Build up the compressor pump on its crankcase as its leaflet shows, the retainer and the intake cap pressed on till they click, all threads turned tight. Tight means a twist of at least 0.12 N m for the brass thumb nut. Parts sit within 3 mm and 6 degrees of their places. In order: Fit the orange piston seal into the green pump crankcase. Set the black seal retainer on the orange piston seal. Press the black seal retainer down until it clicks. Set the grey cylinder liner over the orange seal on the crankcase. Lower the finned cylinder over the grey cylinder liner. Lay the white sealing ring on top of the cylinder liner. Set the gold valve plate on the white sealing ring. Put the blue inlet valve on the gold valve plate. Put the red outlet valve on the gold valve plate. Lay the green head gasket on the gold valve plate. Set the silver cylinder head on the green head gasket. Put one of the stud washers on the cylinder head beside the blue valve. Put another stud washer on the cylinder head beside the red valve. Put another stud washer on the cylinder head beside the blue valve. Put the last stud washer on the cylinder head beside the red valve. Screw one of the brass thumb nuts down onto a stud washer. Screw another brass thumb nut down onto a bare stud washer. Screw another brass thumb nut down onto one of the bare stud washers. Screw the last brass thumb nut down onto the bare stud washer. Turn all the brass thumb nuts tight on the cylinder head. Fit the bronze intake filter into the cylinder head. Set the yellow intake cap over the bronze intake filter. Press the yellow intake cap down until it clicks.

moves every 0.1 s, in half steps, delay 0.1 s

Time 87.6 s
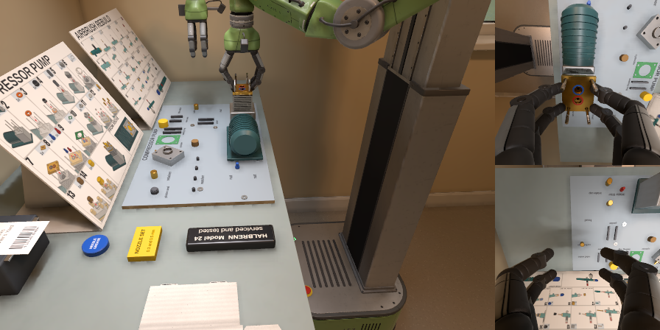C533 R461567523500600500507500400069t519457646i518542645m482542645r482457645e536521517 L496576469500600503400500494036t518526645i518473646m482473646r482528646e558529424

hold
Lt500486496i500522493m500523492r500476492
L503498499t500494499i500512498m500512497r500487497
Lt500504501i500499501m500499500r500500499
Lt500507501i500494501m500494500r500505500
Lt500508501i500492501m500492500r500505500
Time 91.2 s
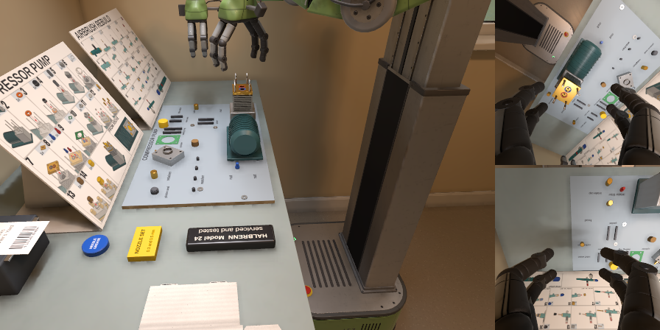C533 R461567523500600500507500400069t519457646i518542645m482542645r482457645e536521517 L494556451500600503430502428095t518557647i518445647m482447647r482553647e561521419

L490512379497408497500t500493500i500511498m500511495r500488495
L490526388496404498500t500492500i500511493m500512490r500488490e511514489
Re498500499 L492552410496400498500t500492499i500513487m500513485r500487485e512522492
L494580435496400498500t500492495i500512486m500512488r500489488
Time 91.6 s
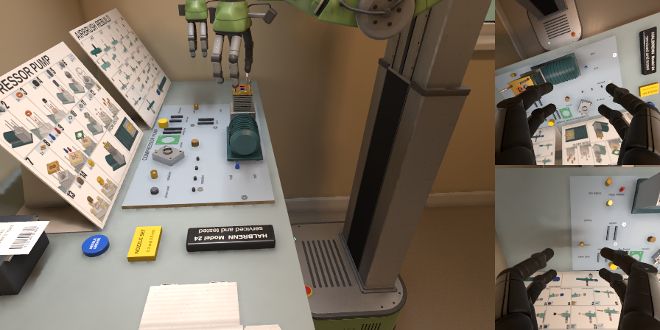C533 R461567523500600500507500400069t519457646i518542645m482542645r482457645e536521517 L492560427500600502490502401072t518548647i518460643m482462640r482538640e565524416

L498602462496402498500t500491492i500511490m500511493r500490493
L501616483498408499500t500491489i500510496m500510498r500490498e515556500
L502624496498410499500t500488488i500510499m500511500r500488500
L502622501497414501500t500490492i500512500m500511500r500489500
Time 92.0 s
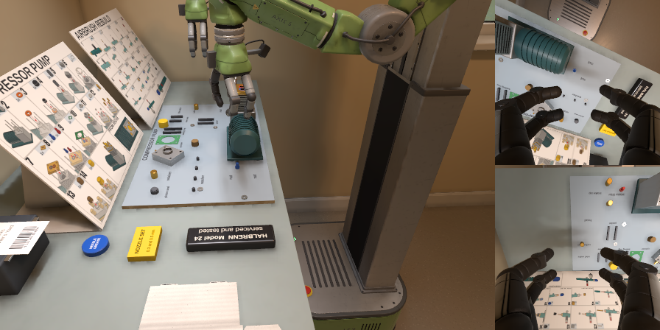C533 R461567523500600500507500400069t519457646i518542645m482542645r482457645e536521517 L491582420501600501556500417046t518536637i518474631m482476631r482525631e567536416

L502612501498428504500t500492496i500505500m500505500r500495500
L503600499499444502500t500494499i500505500m500504500r500496500
L503576499499466502500t500495500i500503500
L502548501t500493500
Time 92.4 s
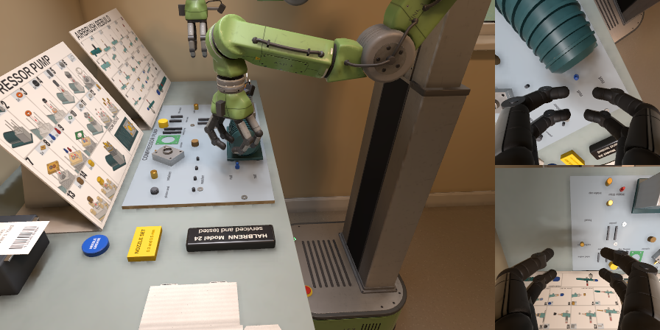C533 R461567523500600500507500400069t519457646i518542645m482542645r482457645e536521517 L491604420501600500588499453027t518525631i518482631m482483631r482517631e568544416

L502522501501498503500t500493500
Lt500494500
Lt500499499i500502499m500502499r500498499
Lt500497498i500507497m500507497r500493497
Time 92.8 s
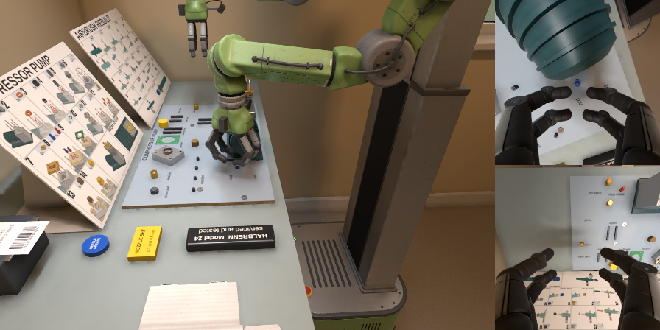C533 R461567523500600500507500400069t519457646i518542645m482542645r482457645e536521517 L491609420500600500589500455018t518518631i518484631m482484631r482515631e569545416

Lt500499499i500502499m500502499r500498499
Lt500498501i500499501m500498501r500502501
Lt500499501
hold
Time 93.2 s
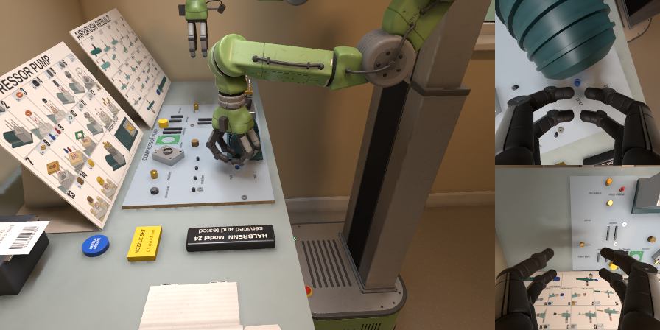C533 R461567523500600500507500400069t519457646i518542645m482542645r482457645e536521517 L491609420500600500589500455014t518516630i518486630m482486630r482513630e569545416

hold
Li500499500
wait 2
L502504501
L502510501
L502518501
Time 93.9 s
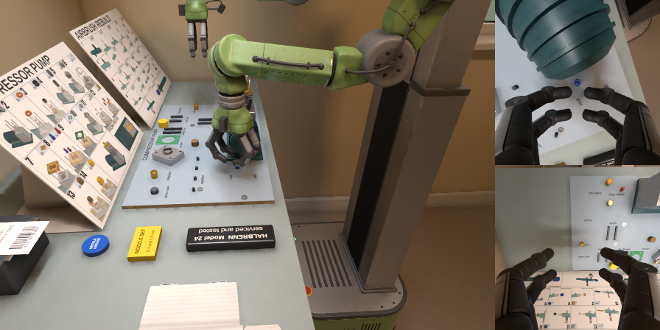C533 R461567523500600500507500400069t519457646i518542645m482542645r482457645e536521517 L491609420500600500589500455015t518516631i518484631m482485631r482515631e569545416

L502522501
L502524501
L503522499
L503516499
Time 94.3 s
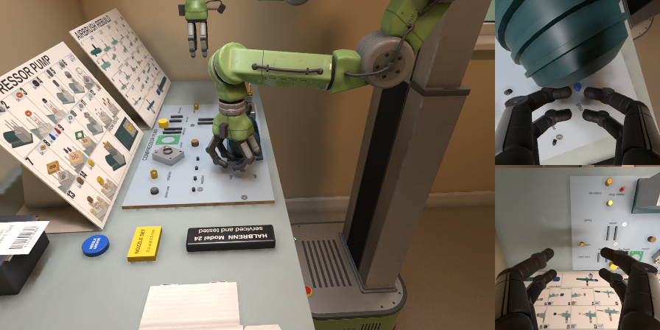C533 R461567523500600500507500400069t519457646i518542645m482542645r482457645e536521517 L491614420500600500589500455015t518516631i518484631m482485631r482515631e568546416

L503510499
hold
hold
hold
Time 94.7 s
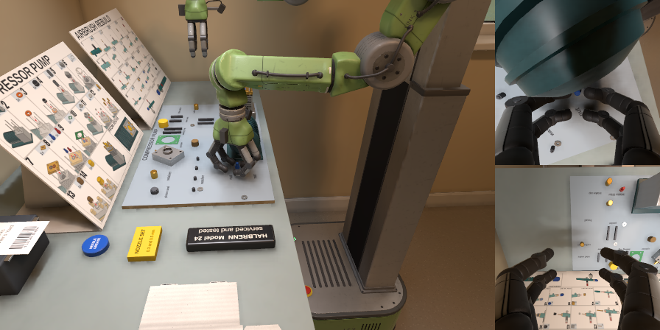C533 R461567523500600500507500400069t519457646i518542645m482542645r482457645e536521517 L491616420500600500589500455015t518516631i518484631m482485631r482515631e568546416

Lt500495500i500505500m500505500r500495500
hold
Lt500495500i500505500m500505500r500495500
Lt500496500i500505500m500505500r500495500
Lt500502500i500501500m500505500r500495500
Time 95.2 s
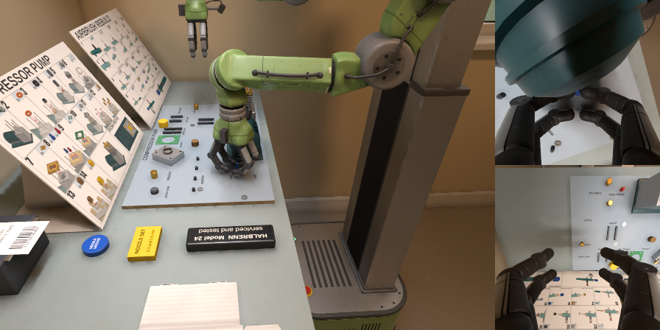C533 R461567523500600500507500400069t519457646i518542645m482542645r482457645e536521517 L491616420500600500589500455005t518510631i518489631m482490631r482510631e568546416

Lt500502500m500505500r500495500
Lt500499499i500503498m500501499r500499499
Lt500496498i500506497m500503497r500497497
Lt500494498i500508496m500505496r500495496
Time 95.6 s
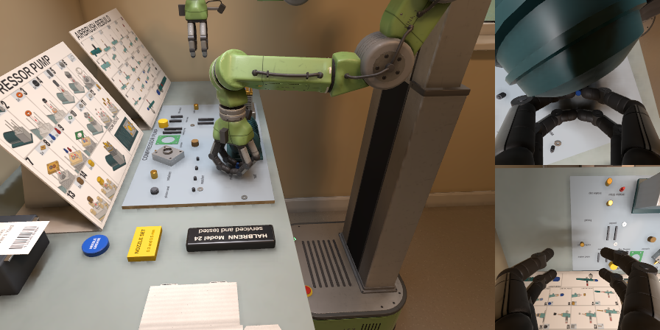C533 R461567523500600500507500400069t519457646i518542645m482542645r482457645e536521517 L491616420500600500589500455005t518511630i518490631m482493630r482507630e568546416

hold
hold
hold
L500486500
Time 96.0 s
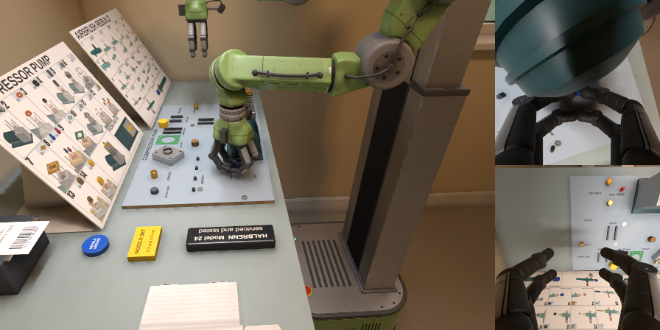C533 R461567523500600500507500400069t519457646i518542645m482542645r482457645e536521517 L491616420500600500589500455003t518510631i518491631m482494629r482506629e568546416

L500468500500502500500
L502438501500508500500
L504414500500518500500
L503394499500528500500
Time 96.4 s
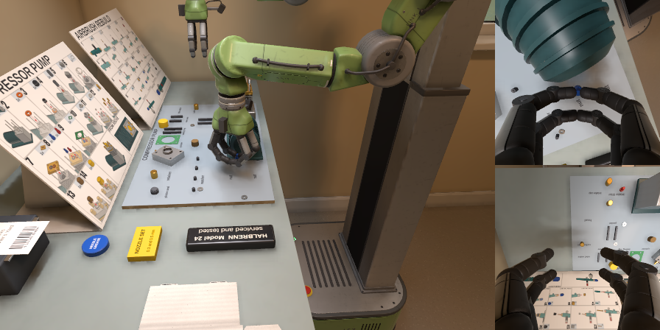C533 R461567523500600500507500400069t519457646i518542645m482542645r482457645e536521517 L491604420499600500586501449003t518510631i518491631m482494629r482506629e569544416

L502384501498536499500
L501378503499540497500
L501380507501542498500
L501388529501548498500
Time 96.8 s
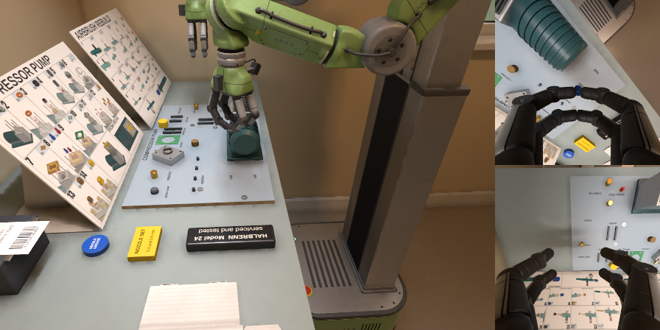C533 R461567523500600500507500400069t519457646i518542645m482542645r482457645e536521517 L491580421499600500569501428003t518510631i518491631m482494629r482506629e567537416

L502402557499552497500
L503432586498550499500
L503464607500548500500
L503486618501544498500
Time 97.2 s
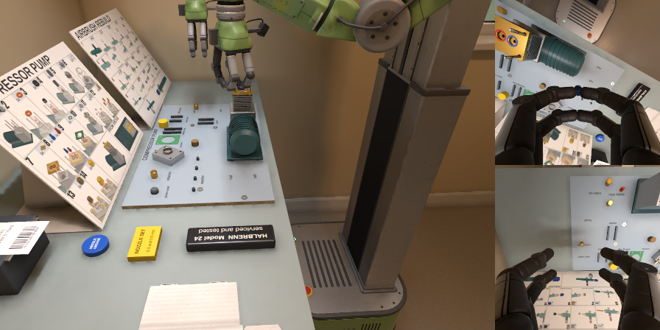C533 R461567523500600500507500400069t519457646i518542645m482542645r482457645e536521517 L492565437500600499539500408003t518510631i518491631m482494629r482506629e562528418

Re500502500 L503494618503540499500e473470523
L503500612503536499500
L504500601502534501500
L504502573502524501500
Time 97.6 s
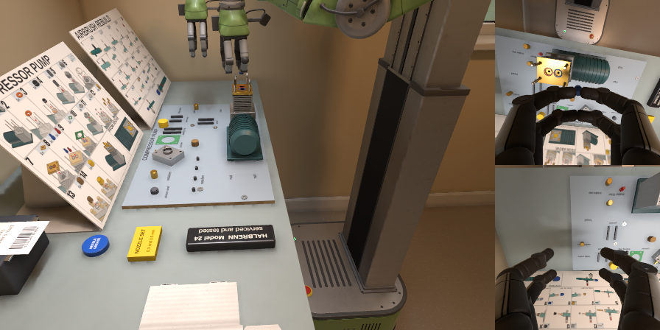C533 R461567523500600500507500400069t519457646i518542645m482542645r482457645e536521517 L492565460500600499513499401003t518510631i518491631m482494629r482506629e556523424

L503500545502516501500
L502500520
hold
hold
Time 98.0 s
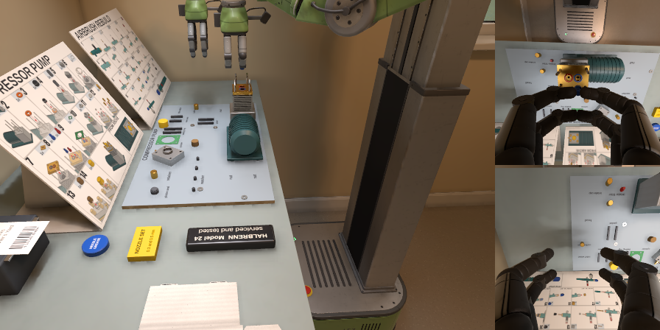C533 R461567523500600500507500400069t519457646i518542645m482542645r482457645e536521517 L492565467500600499506499400003t518510631i518491631m482494629r482506629e554524426

hold
hold
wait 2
L501510498
L502522496503500499500
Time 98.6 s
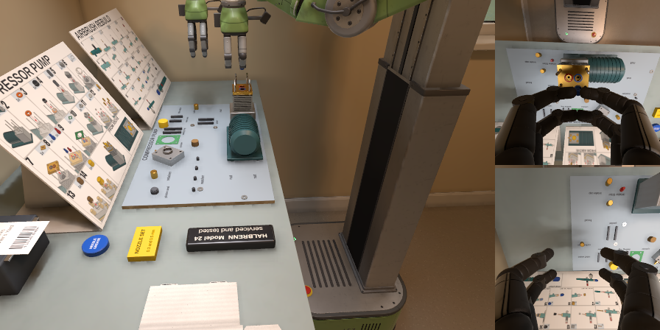C533 R461567523500600500507500400069t519457646i518542645m482542645r482457645e536521517 L492565466500600500506500400003t518510631i518491631m482494629r482506629e554524426

L502538496
L503550499500500500500
L503550499
L503542499
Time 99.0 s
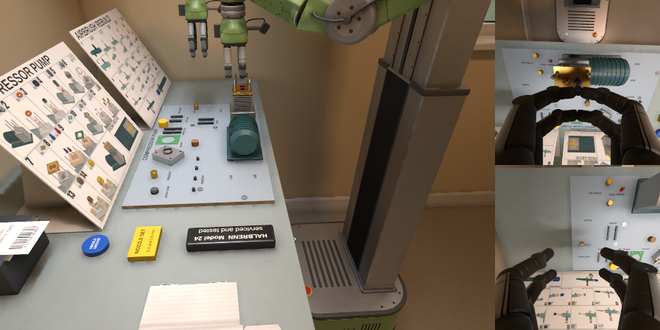C533 R461567523500600500507500400069t519457646i518542645m482542645r482457645e536521517 L492574466501600500506500400003t518510631i518491631m482494629r482506629e555529425

L503530499
L503520499
hold
L503502499
